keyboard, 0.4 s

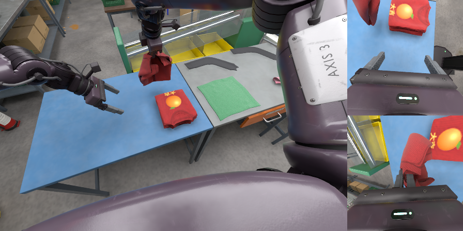R -97 335 555, -16 91 38, 34 41 -85, 7. L -238 433 364, 53 82 21, 37 0 -93, 110. Base. Camera 623, 0 83 56, 100 0 0

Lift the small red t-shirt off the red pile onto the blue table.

R> a2 x1 L> a1 B 52 92 3.0
